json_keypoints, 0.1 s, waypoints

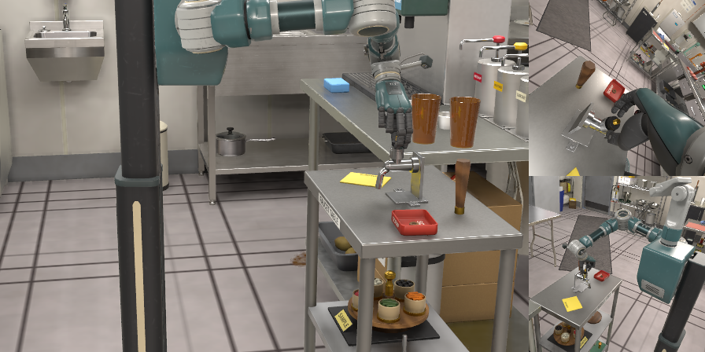R 508 -15 146, 0 0 -100, 10 -99 0, 34, tips 15 22 124, 24 71 125, 6 72 126, -10 40 66, -22 39 60. Base. Camera 115 -1923 652, 4 95 -30, 100 -4 1
{"arm": {"points": [507.9, -15.0, 265.8, 504.9, 11.5, 145.7, 510.6, -42.0, 145.9], "thumb": [14.7, 22.4, 124.2], "index": [24.1, 70.8, 124.9], "middle": [6.0, 71.5, 125.5], "ring": [-10.0, 40.2, 65.8], "little": [-21.6, 39.2, 59.5]}, "base": [0.0, 0.0, 0.000]}

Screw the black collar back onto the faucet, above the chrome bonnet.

{"arm": {"points": [507.9, -15.6, 265.9, 484.5, -2.2, 145.9, 530.7, -30.3, 146.0], "thumb": [13.8, 22.0, 124.0], "index": [24.0, 70.9, 124.9], "middle": [6.0, 72.1, 125.5], "ring": [-10.0, 40.4, 65.4], "little": [-21.4, 39.4, 59.1]}, "base": [-0.1, 0.0, 0.000]}
